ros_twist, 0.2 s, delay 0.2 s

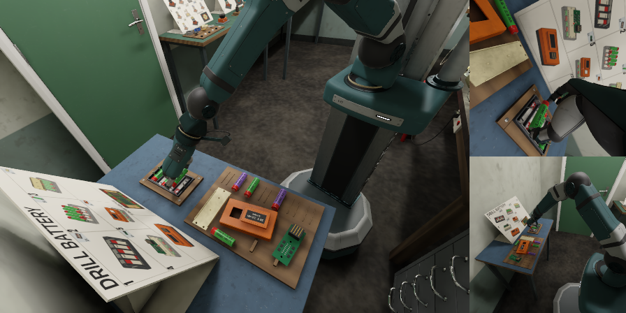R 685 -214 57, 1 -44 -90, 96 27 -11, 40, tips 16 9 124, 15 84 125, 6 44 63. Base. Camera 793 204 522, -42 -55 -72, -73 67 -8

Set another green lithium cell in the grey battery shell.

twist: {linear: {x: 0.004, y: -0.002, z: -0.042}, angular: {x: 0.00, y: 0.00, z: 0.00}}
gripper: {position: 0.025}
thumb: {thumb_x: 0.000, thumb_y: 0.000, thumb_z: 0.000}
index: {index_x: 0.000, index_y: 0.000, index_z: 0.000}
middle: {middle_x: 0.000, middle_y: 0.000, middle_z: 0.000}
cmd_vel: {linear: {x: 0.000, y: 0.000}, angular: {z: 0.00}}
